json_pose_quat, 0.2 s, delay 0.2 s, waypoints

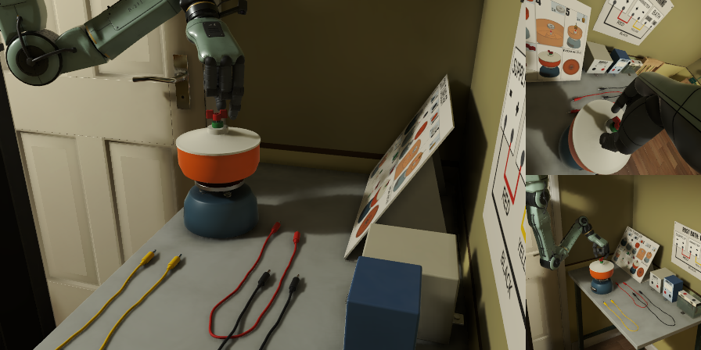R 498 111 243, 0 -1 -100, 69 -72 0, 28, tips 19 23 149, 20 89 150, 8 52 89, -14 48 79. Base. Camera 900 -730 485, -34 86 -38, 93 36 -1
{"arm": {"position": [0.498, 0.111, 0.243], "rotation": [0.002, 0.927, 0.375, -0.003], "gripper": 0.028, "thumb": [0.019, 0.023, 0.149], "index": [0.020, 0.089, 0.150], "middle": [0.008, 0.052, 0.089], "ring": [-0.014, 0.048, 0.079]}, "base": [0.000, 0.000, 0.000]}

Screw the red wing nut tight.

{"arm": {"position": [0.485, 0.129, 0.242], "rotation": [-0.001, 0.895, 0.446, 0.001], "index": [0.019, 0.088, 0.150], "middle": [0.008, 0.053, 0.089]}, "base": [0.000, 0.000, 0.001]}
